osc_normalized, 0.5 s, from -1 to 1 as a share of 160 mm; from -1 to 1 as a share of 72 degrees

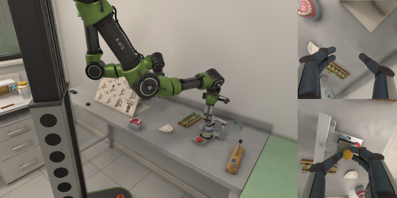R 628 -90 128, -7 -8 -99, -64 -76 11, 17, tips 0 -18 146, 12 15 146, -12 16 147. L 439 224 161, 0 0 -100, 34 94 0, 56, tips 0 37 146, 12 -36 146, -12 -36 147. Base. Camera 111 -877 639, 22 88 -41, 97 -24 0

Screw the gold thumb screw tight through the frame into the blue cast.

[0.008, -0.001, 0.000, 0.001, 0.000, -0.174, 0.97, 0.000, 0.000, 0.000, 0.000, 0.000, 0.000, 0.000, 0.000, 0.000, -0.001, -0.002, 0.001, 0.000, 0.000, 0.000, 0.11, 0.000, 0.000, 0.000, 0.000, 0.000, 0.000, 0.000, 0.000, 0.000, 0.000, 0.000, 0.000]
